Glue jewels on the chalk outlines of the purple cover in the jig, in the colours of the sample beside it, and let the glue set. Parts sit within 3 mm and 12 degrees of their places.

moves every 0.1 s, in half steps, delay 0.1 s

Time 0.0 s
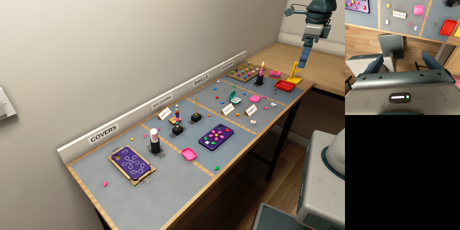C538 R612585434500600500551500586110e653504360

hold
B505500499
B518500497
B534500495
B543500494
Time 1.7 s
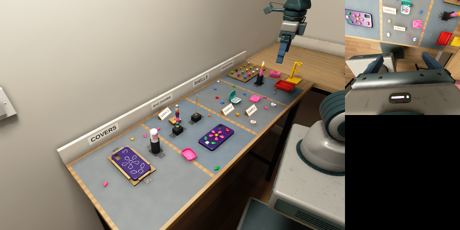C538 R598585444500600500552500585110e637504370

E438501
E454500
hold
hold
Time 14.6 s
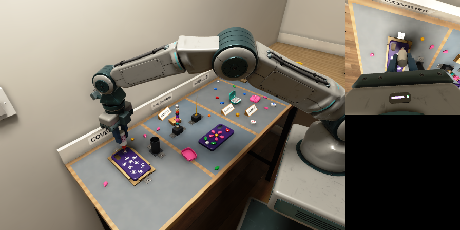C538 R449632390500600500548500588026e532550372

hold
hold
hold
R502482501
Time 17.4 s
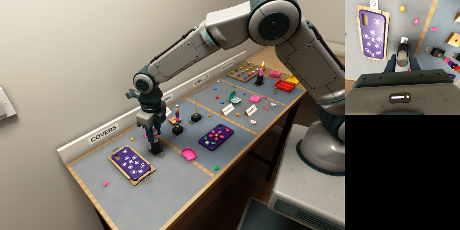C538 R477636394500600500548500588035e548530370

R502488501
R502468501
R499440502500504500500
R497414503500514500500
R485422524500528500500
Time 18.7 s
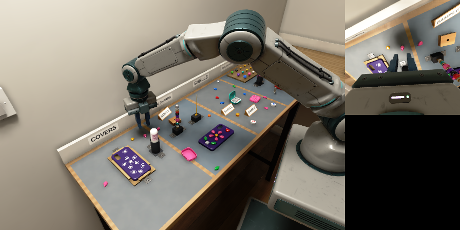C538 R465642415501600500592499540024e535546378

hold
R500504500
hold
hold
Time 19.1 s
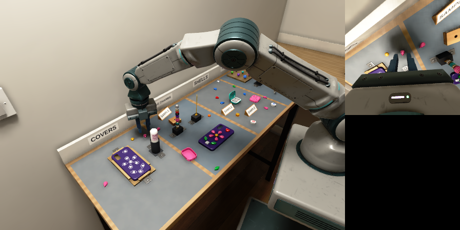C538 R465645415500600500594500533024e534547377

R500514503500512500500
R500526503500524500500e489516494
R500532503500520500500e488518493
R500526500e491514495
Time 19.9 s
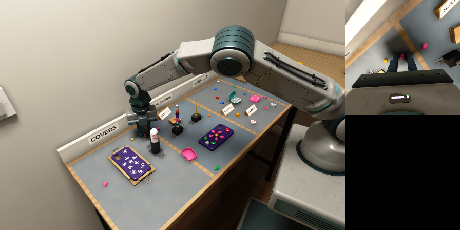C538 R465653415500600501598500522024e532551376

hold
R502498501500500500487
hold
R500500500
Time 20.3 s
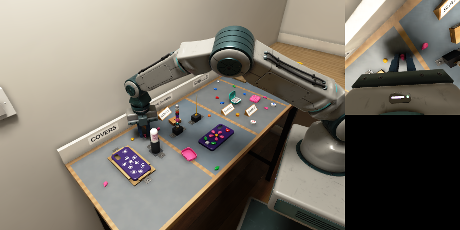C538 R465652415500600501598500522013e532551376

hold
hold
R500500500500500500497
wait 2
R500488500
R500472500499498502500
R498448493499492502500
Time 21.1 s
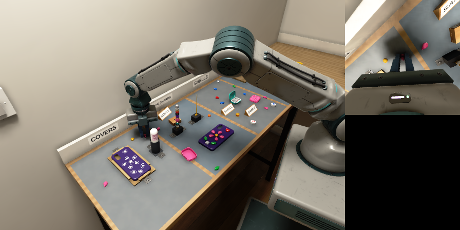C538 R465651415500600501598500522013e532550376

R494436479500484500500
R479442444500474500500
R466458410500466500500
R459478386500462500500
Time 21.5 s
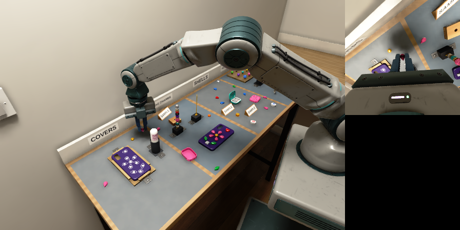C538 R462640408499600500594501535013e535545372

R459494383501462498500
R465514401500462500500
R471528425500462500500
R483534458500470500500
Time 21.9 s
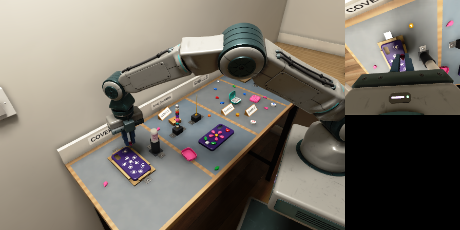C538 R454640386500600500580500559013e533549365

R492532481500478500500
R498522496
R500508500499496502500
hold
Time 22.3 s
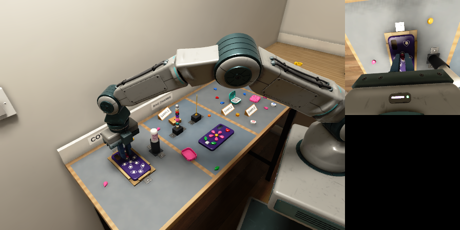C538 R452645382500600500572500569013e531552364

hold
R500508500500508500500
R499516502500514500500
R500520500500512500500
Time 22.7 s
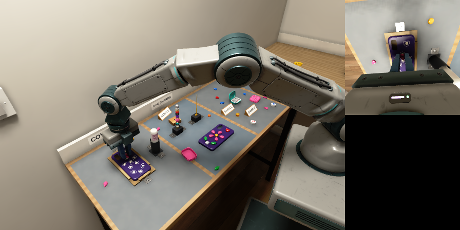C538 R452646382499600500574500567013e531553364

R500516500
R500510500
R500504500500500500504
hold
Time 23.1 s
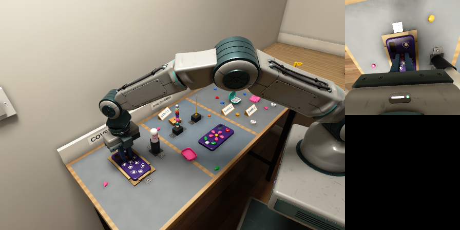C538 R452649382499600500576500564013e530554364

R500502500
hold
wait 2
R500486500
R500470503e505488494
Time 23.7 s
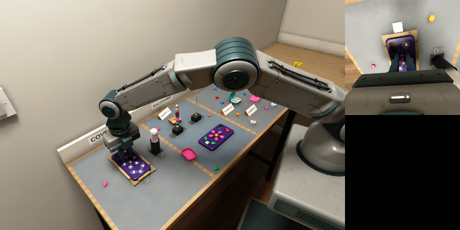C538 R452648382500600500576500564017e531553364

R500450518500498500500
R500446541500496500500
R501460581500494500500
R502480608500494500507
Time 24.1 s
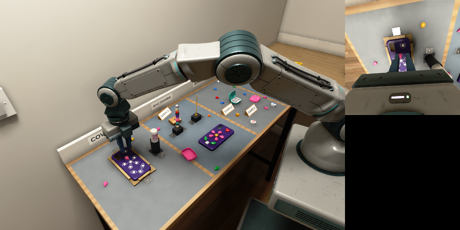C538 R452639390499600500575500566017e532550368

R503506609500494500500
R501524589500492500500
R501536555
R500536528500496500500
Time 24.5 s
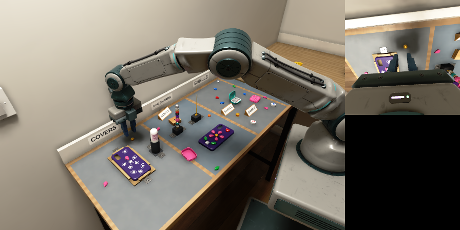C538 R452642409500600500572500570024e530554378

R501524508
R500510500500498500500
hold
hold
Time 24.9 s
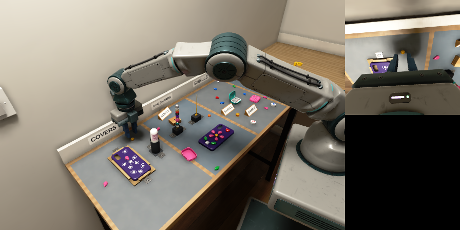C538 R452645410500600500571500571024e529556379

R500512503
R501526506
R501532506
R500526503
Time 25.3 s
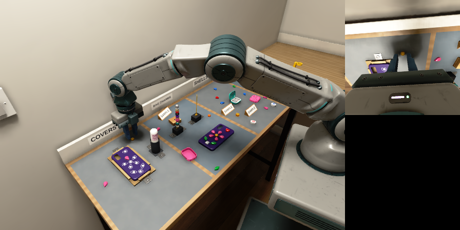C538 R452650410500600500571500571024e529558380

R500518500
R500512500
hold
hold
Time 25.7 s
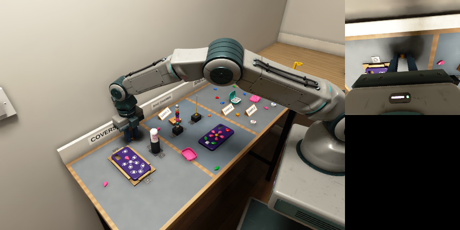C538 R452652410500600500571500571024e528560380

R500500500500500500486
hold
hold
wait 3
R500488500
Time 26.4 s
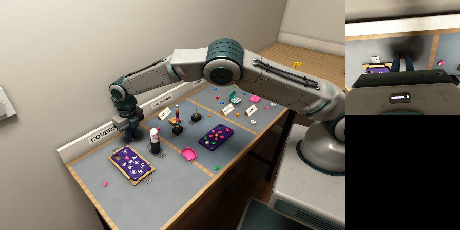C538 R452652410500600500571500571013e528560380

R501474498
R501452493
R502438481
R506440448
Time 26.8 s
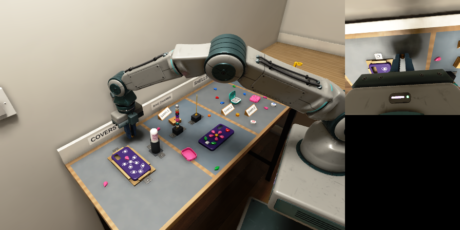C538 R452644409500600500571500571013e530555379

R512454414
R513476389501502498500
R513494384
R512514401
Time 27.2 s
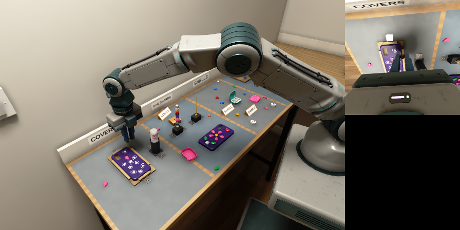C538 R455638389500600501571500570013e534547367

R510526425e504500454
R505534460e497510472
R501532483
R501520498
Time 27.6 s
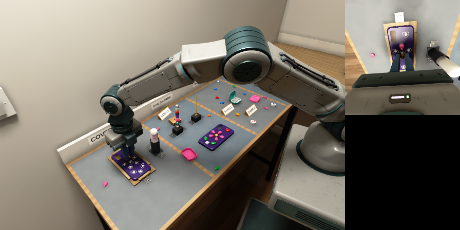C538 R456644378500600501571499570013e534548360

R502508501
hold
hold
R499508502
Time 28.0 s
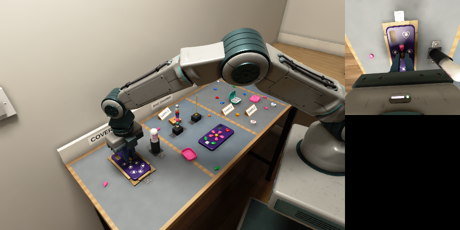C538 R456645378500600500571500570013e534548361

R499516502
R500520500
R500516500
hold
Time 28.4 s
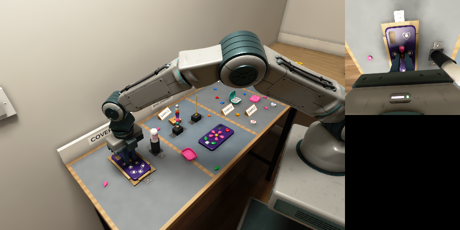C538 R456648378500600500571500570013e533550361

R500502500499500502510
R500502500500500500504
hold
R500500500500500500500
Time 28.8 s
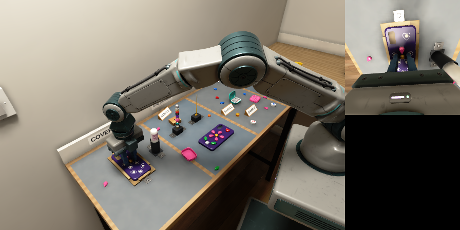C538 R456649378500600500571500570023e532550361

hold
hold
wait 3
R500484500
R500466500
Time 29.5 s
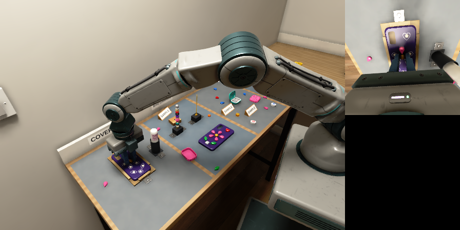C538 R456649378500600500571500570017e533550361

R504442501
R511424506
R529404516500502500500
R551398529500502500507
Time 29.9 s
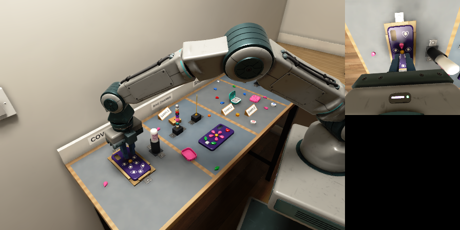C538 R457636379500600500571500570017e538541361

R578416544500502500500
R600448554
R611482560
R614500563
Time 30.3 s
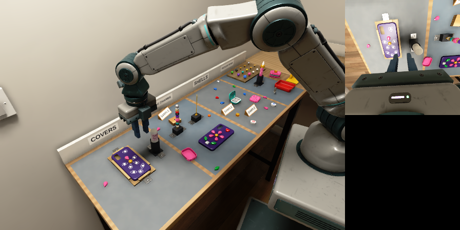C538 R474621388499600500572500569024e553524365

R616512564501502498500e561452517
R616514564
R615516561
R614516563498502499500
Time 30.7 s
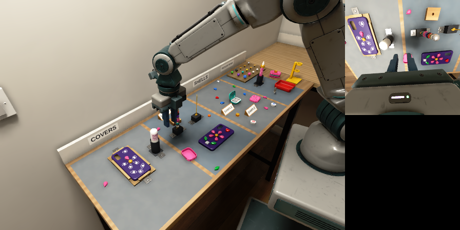C538 R498624401499600501573500568024e566515369

R616516564
R616514564
R615514561501502498500
R615516561
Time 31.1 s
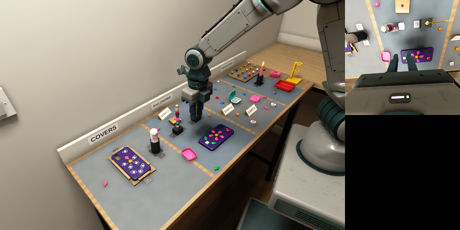C538 R522627413499600500574501568024e577509376

R616516564
R616516564
R616516564500502500500
R614516563
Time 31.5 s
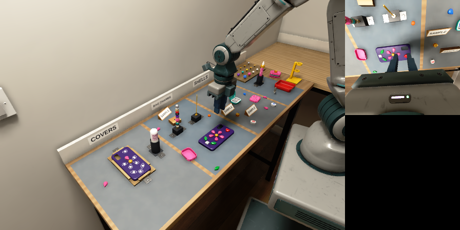C538 R546630426500600500574500567024e586507381

R614514563
R617516563501502498500
R617516563
R617516563
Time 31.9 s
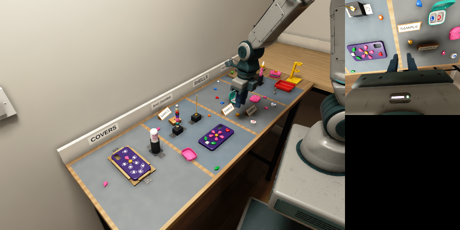C538 R570633438499600500575501566024e592506388

R616516564
R613518562501502498500e504512552
R599526556e499518558
R580534545
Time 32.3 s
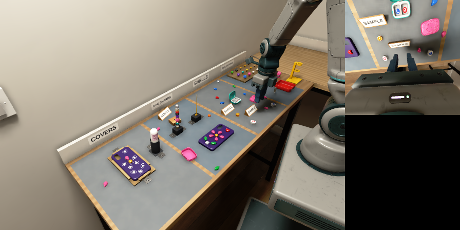C538 R593637451499600500576500565024e593509399

R552542528
R525540513
R507526504
R500510500500502500500
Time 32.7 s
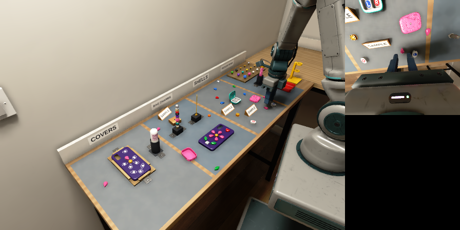C538 R602645456500600500576500565024e593513409

hold
hold
R498512499
R497526497
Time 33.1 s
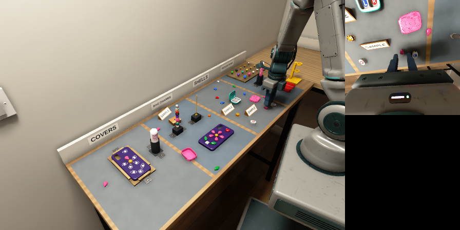C538 R602646456500600500576500565024e593513409

R497532497
R498526499
R500518500
R500512500
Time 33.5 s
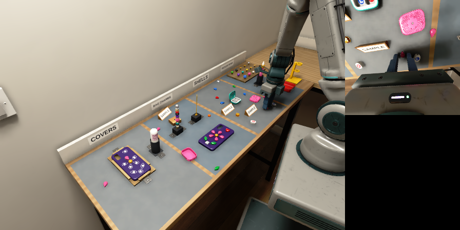C538 R602651455500600500576500565024e592516414

R500506500
hold
hold
R500500500500498500486
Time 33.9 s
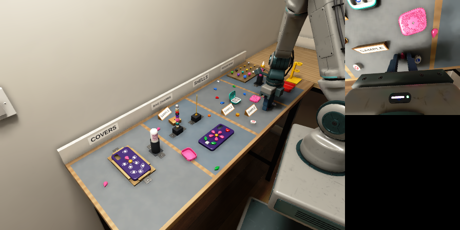C538 R602652455500600500576500565024e592516415

hold
R500500500500500500500
hold
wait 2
R500486500
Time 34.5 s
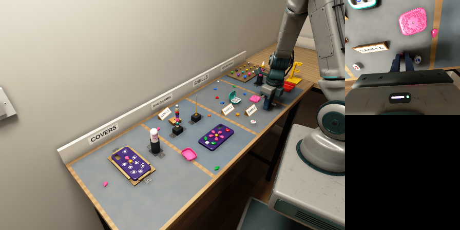C538 R602652455500600500576500565013e592516415

R498472499
R492450494500502500500
R483436483500504500500
R455440457500508500500
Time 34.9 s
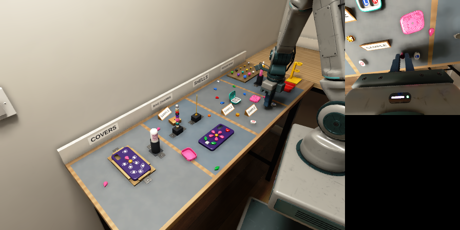C538 R600643454500600500577500564013e593511405

R429458432500510500500
R411480416500512500500
R406494412500512500500
R405500411498512499500
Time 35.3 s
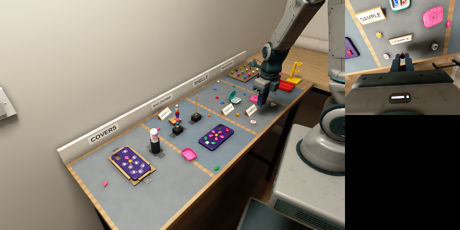C538 R584638438500600501582500558013e593506390

R403500410498510499500
R403500410499512502500
R403500413499512502500
R401500416499512502500e470504457
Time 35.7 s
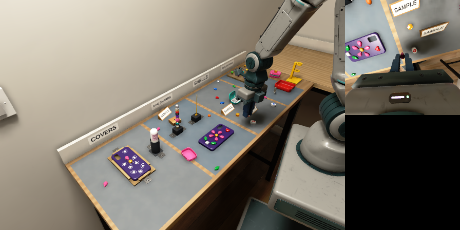C538 R564638421500600500586499551013e590505380

R397500418499512502500
R393500422499512502500
R392500427499510502500
R389500430499510502500
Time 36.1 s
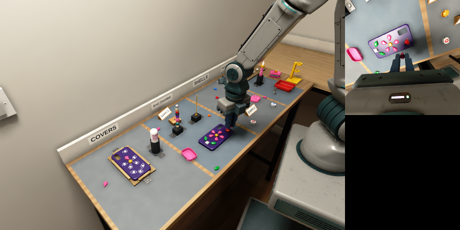C538 R543638405500600500590500544013e582507372

R387500433499512502500
R385500439499512502500
R381500443500510500500
R380500448500510500500
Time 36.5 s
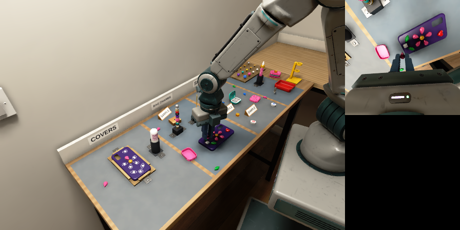C538 R519638392500600500593499537013e570513364

R380500450499512502500
R379500458499512502500
R377500461499512502500
R376500462499510502500e433560468
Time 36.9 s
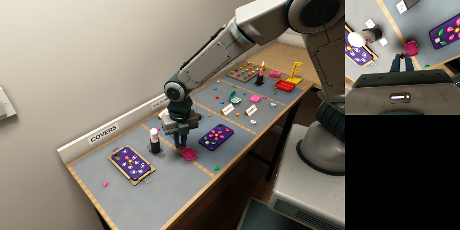C538 R494638383500600500596500529013e556523357

R377500461500510500500e433566471
R377500461502510501500e435572478
R380502463500512503500e435576488
R398514470499512502500
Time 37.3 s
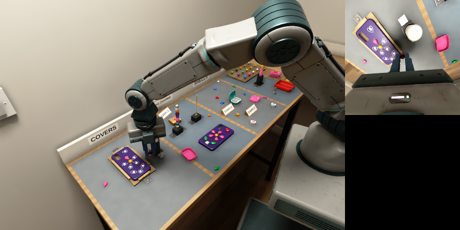C538 R468638375501600501598499521013e542538352

R421526476499510502500
R453534487499508502500
R480532496500506503500
R496520502
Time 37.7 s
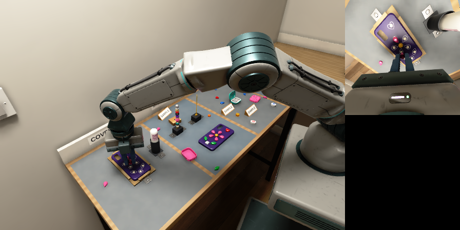C538 R457644372500600500599500515013e535549352

R499506502500502500500
R499500502
hold
R500500500
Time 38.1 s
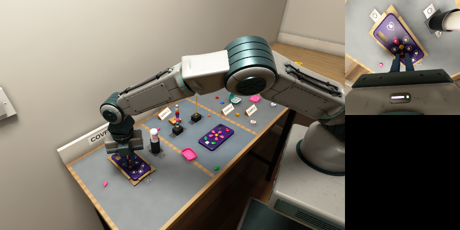C538 R457645372501600500599499514013e534550352

R500506500
R500514500499502502500
R499520502
R500516500
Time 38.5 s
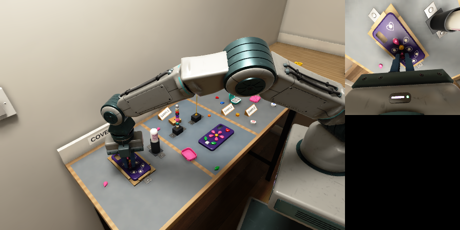C538 R457648372500600500599500513013e534551352

R500510500
R500504500500500500504
R500502500
hold
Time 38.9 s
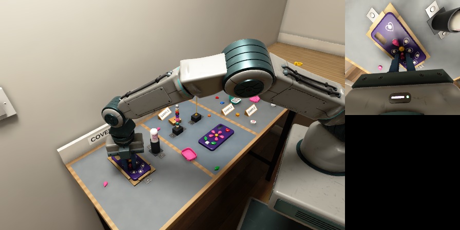C538 R457649372500600500599500513017e533551352

hold
R502484501
R502466501
R502440504500504500500
R505422509501510498500
